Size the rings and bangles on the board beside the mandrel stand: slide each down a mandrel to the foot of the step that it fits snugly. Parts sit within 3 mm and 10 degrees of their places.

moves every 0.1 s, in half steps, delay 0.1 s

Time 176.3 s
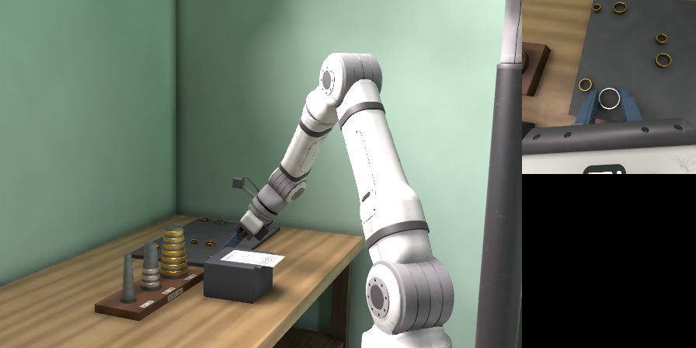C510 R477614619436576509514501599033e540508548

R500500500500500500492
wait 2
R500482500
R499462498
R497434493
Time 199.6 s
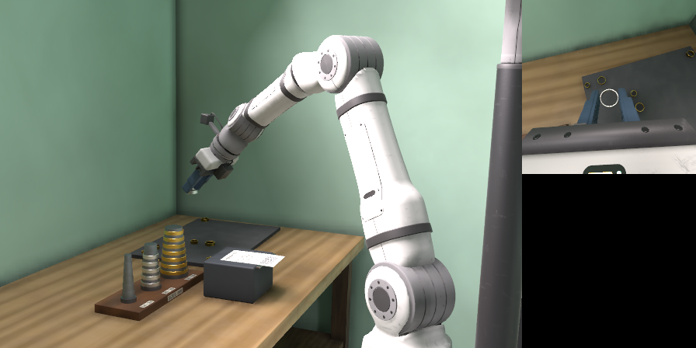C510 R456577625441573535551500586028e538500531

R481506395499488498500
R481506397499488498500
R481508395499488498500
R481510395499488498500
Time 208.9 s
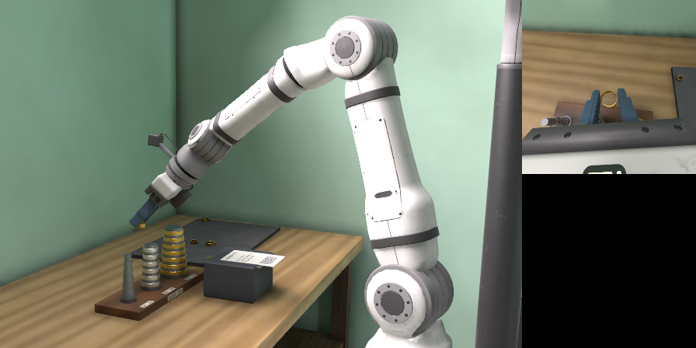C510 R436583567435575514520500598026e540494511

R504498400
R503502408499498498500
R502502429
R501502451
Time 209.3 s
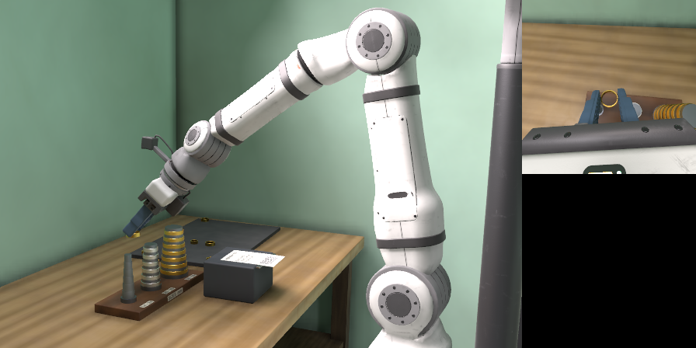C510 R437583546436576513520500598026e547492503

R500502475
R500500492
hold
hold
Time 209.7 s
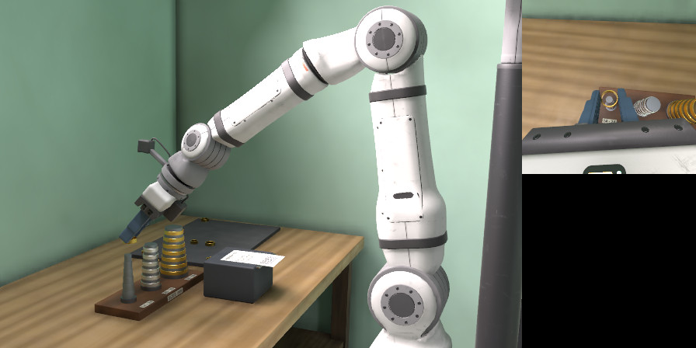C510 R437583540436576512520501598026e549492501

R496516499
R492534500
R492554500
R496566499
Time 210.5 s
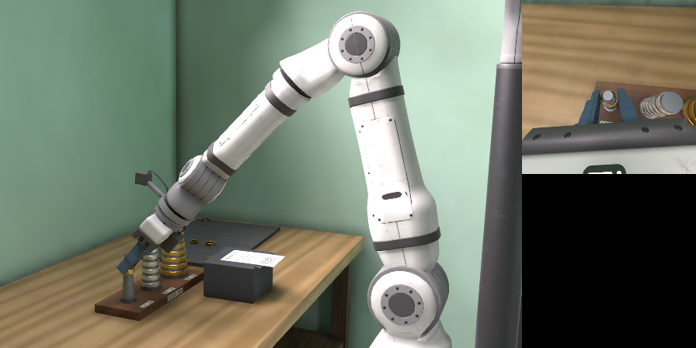C510 R436599540436576512520501598026e538494505

R500528502
R500520500
R500512498
R500508498501500504500
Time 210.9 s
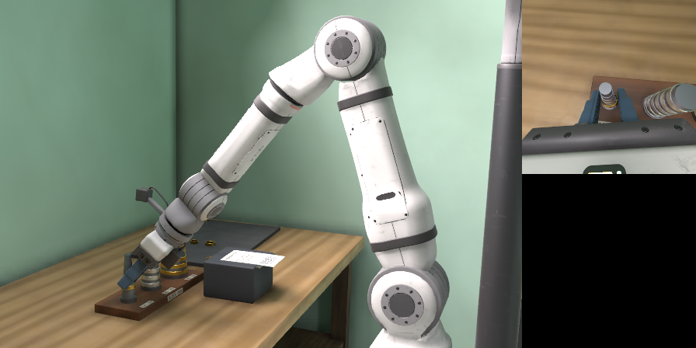C510 R436605540436576512520501598026e534495507

R502508499503500507500
R502510499502500509500
R500512498502500511500
R500512500502500509500
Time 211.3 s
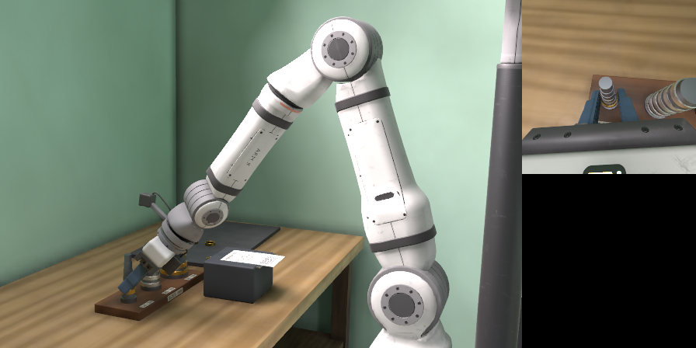C510 R436607540433573513520500598026e533495508

R500508500503500507500
R500504500
hold
hold
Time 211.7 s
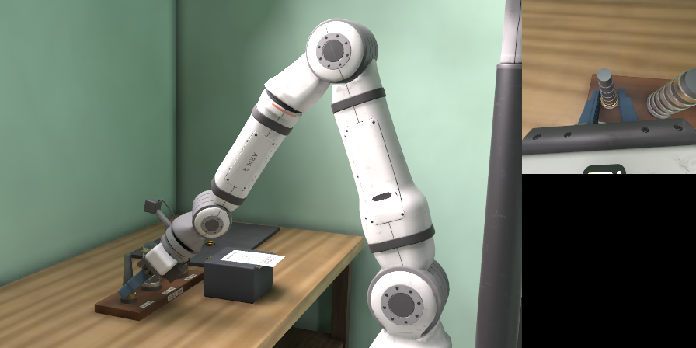C510 R436609540429569515520500598026e531496508

R500500500500500500510
R500500500500500500508
hold
hold
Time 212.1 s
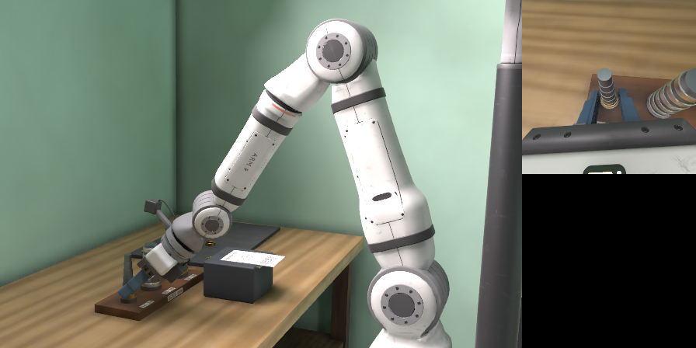C510 R436609540429569515520500598029e531496508

R500490500
R500472500
R500454500
R500446500
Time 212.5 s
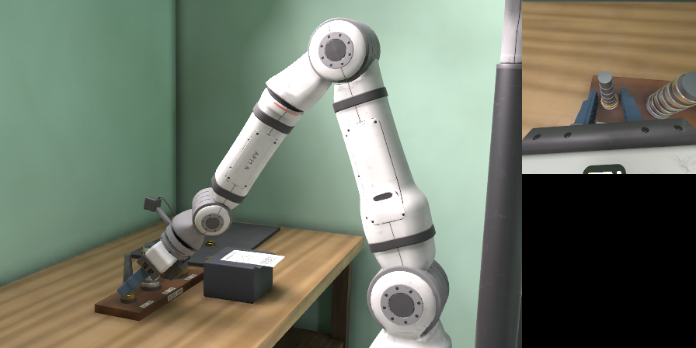C510 R436607540429569515520500598034e533495508

R500446500
R500444500
R501444506
R505446515
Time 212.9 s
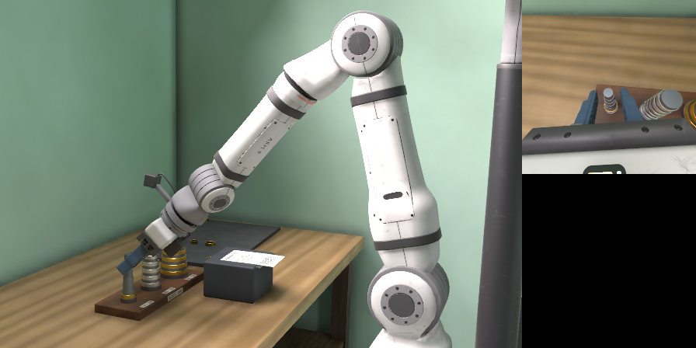C510 R436596540429569514520500598034e541493504

R506448526
R511450533
R519458560
R529470589
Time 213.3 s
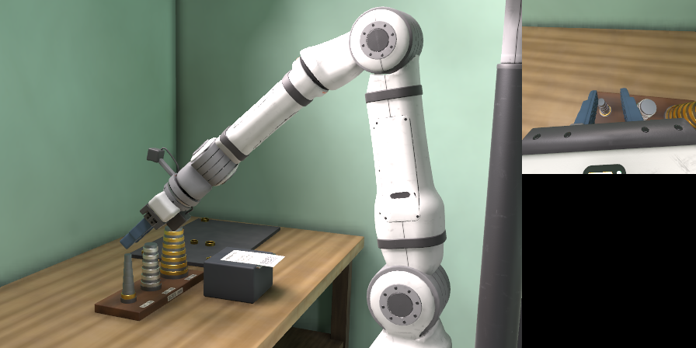C510 R437585544429569514520500598034e548492502

R531482606
R533490606
R533498606500500500500
R533502608
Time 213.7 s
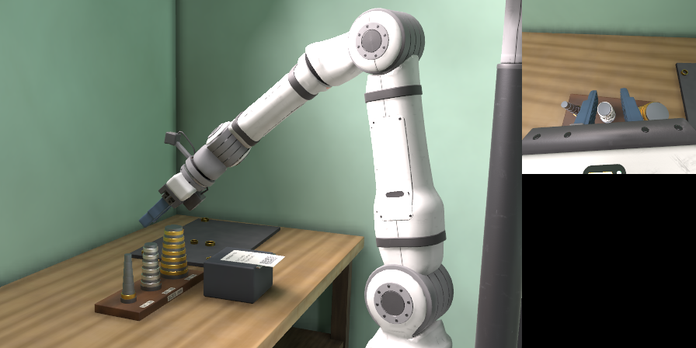C510 R443580564429569514520501598034e547492506

R533508608
R533512606
R533516606500498500500
R533518606
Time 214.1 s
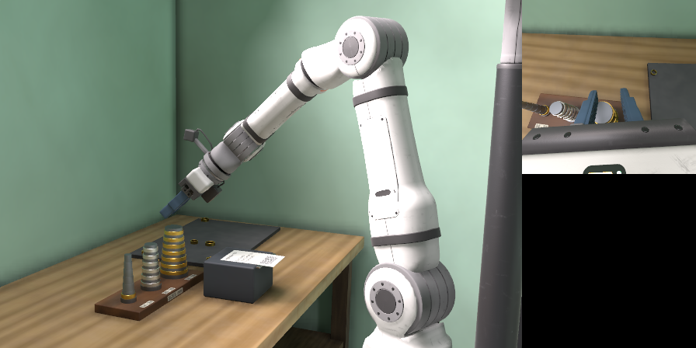C510 R449582587429569513519501598034e543495517

R532524604
R532526604
R532532604
R532536602
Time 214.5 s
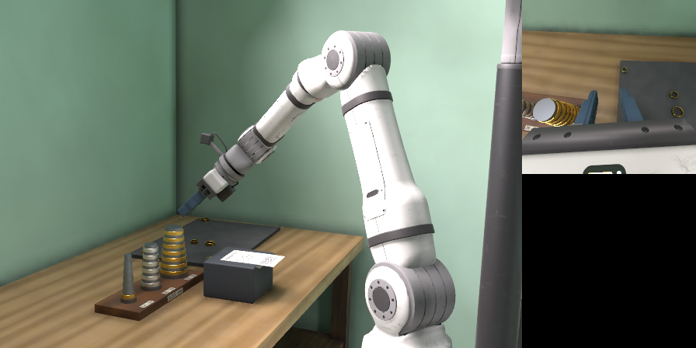C510 R456586609429569512518501598034e539500532

R531542597502500500500
R529546597502498500500
R528552593
R526554584
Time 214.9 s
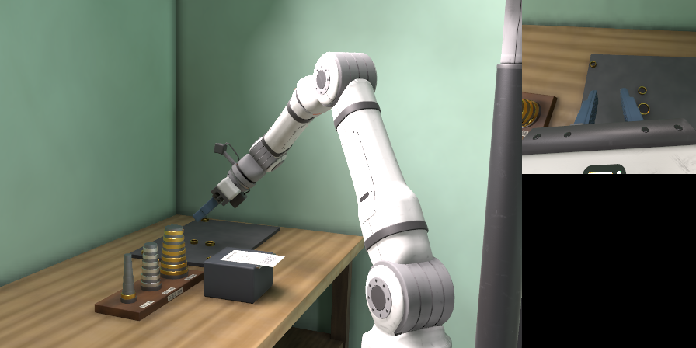C510 R462595630429569512517501598034e537509549

R521546562
R513532542
R506516520
hold
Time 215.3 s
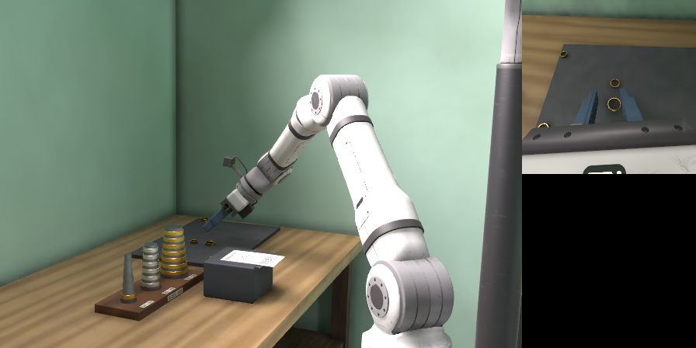C510 R466604644429569512517501599034e536519561

hold
hold
R500500500
R500502500
R500518500
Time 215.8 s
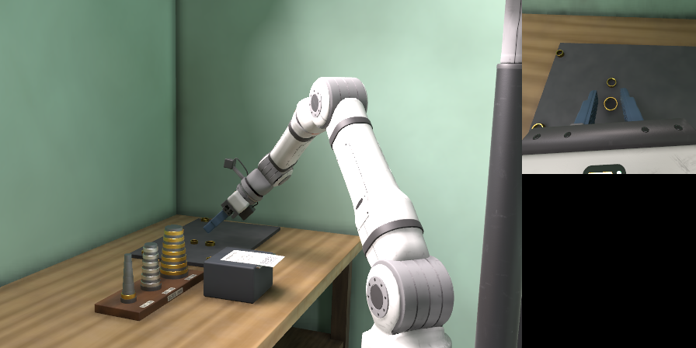C510 R466605645429569512517501599034e536519561

R500536500
R500542500
R502534500
R502520499
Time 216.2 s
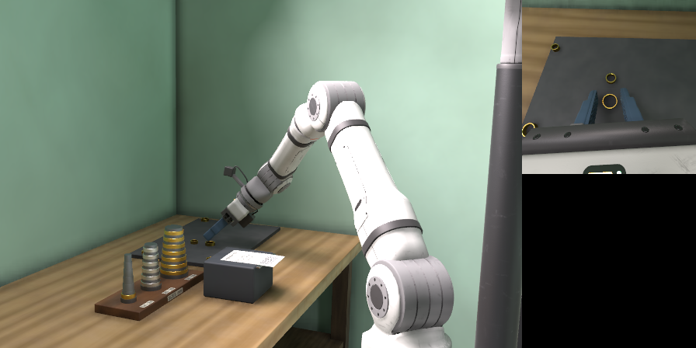C510 R466611645429569512517500599034e536521563

R500508500
hold
R500498500500500498492
hold
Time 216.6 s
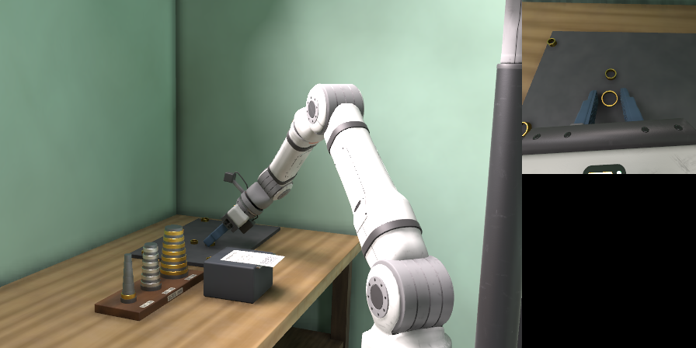C510 R466614645429569512517501599034e535522564

R500498500500500500500
R500500500500500500492
hold
hold
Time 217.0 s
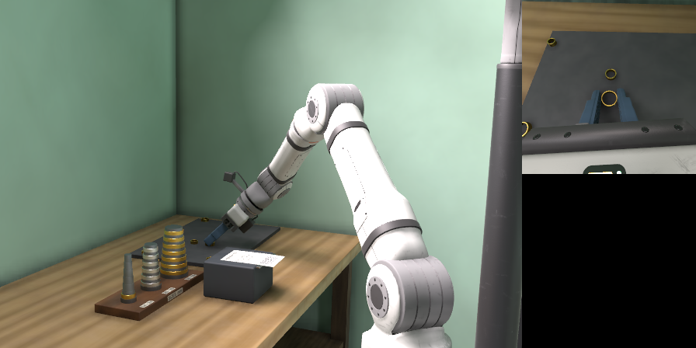C510 R466614645429569512517500599025e535522564

hold
R500500500500500500492
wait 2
R500480498
R499456496
R496426483
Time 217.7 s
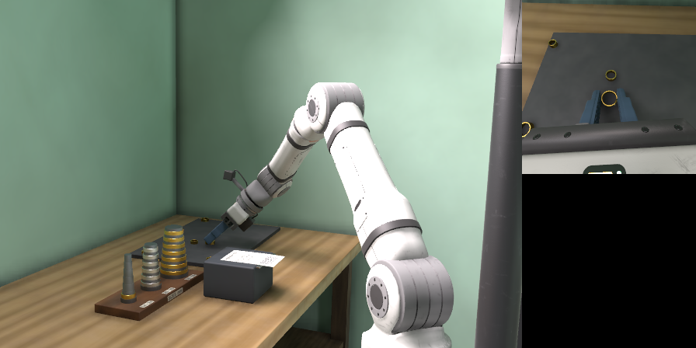C510 R466611645429569512517500598024e535522564

R489412467
R483408447
R479416431499500498500
R476432417
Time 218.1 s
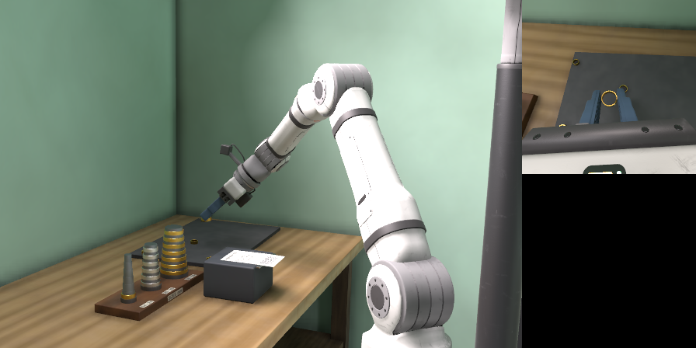C510 R464594636429570512517500598024e537513554

R474444408499500498500
R471458401499500498500
R468466396499500498500
R469476394499500496500
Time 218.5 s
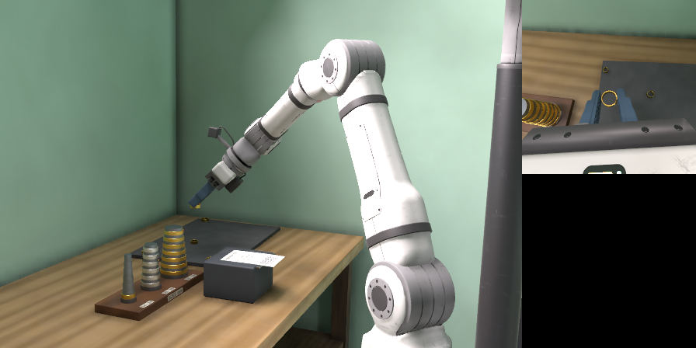C510 R458583617431571512518500598024e539502537

R469480394499500496500
R467486394
R467492392499500498500
R469496392499502496500
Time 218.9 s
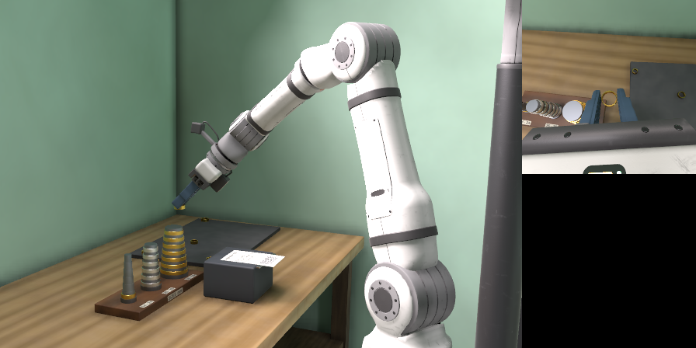C510 R452579594433573513519500598024e542496522

R469498392
R469502392499500498500
R467506392499500498500
R467508394499500498500
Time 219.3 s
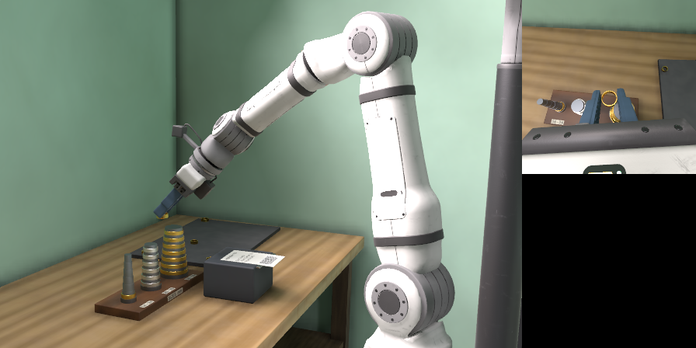C510 R447579574434574513520500598024e546493510

R467510394499500498500
R468512396499500498500
R471512401499500498500
R477510423
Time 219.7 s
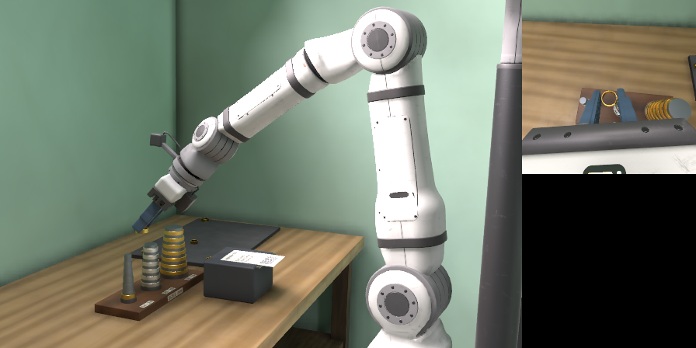C510 R440582550436576513520500598024e548492503

R483506447
R492502473
hold
hold
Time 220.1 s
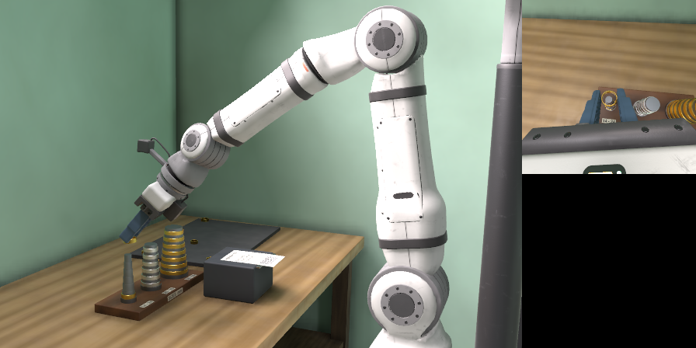C510 R437583540437576513520500598024e549492501

R500500500
R500502500
R496512499
R492526500
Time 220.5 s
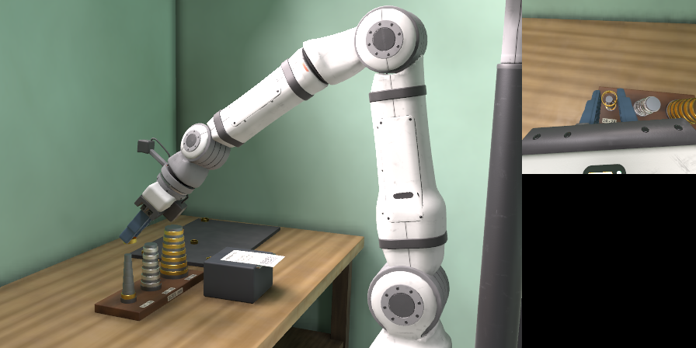C510 R437583540437576513520500598024e549492501

R492546500
R498560500
R500562500
R500556500
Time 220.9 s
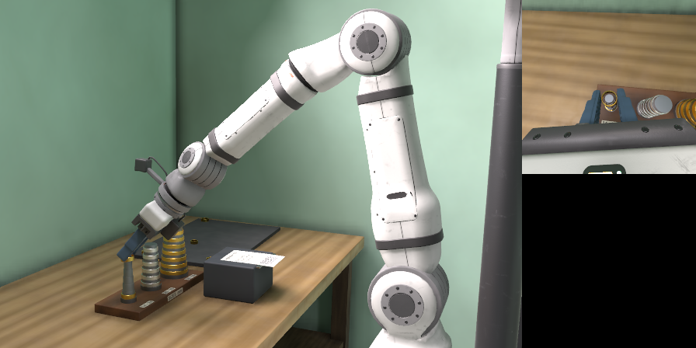C510 R436593540437576513520500598024e543493503

R500544500
R500530500
R502520500
R500514500
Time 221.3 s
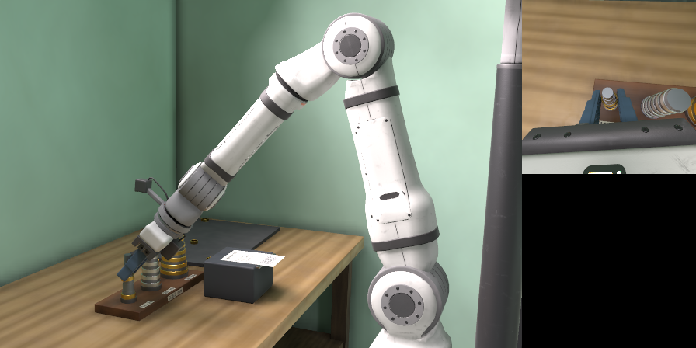C510 R436601540436576513520500598024e537494506

R500510498500500502500
R503508497501500506500
R503508497500498508500
R502512499502500511500
